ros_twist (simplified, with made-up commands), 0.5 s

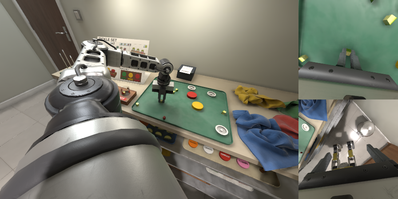R 372 -156 316, 0 0 -100, 0 -100 0, 110. L 356 450 21, 0 0 -100, 78 -62 0, 14. Base. Head 63 42. Camera 79 74 438, 34 66 -67, 89 -46 0

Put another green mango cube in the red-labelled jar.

right_twist: {linear: {x: 0.000, y: 0.000, z: 0.000}, angular: {x: 0.00, y: 0.00, z: 0.00}}
right_gripper: {position: 0.110}
left_twist: {linear: {x: -0.021, y: 0.022, z: 0.045}, angular: {x: 0.00, y: 0.00, z: -0.03}}
left_gripper: {position: 0.010}
cmd_vel: {linear: {x: 0.000, y: 0.000}, angular: {z: 0.000}}
head: {pan: 0.00, tilt: 0.00}
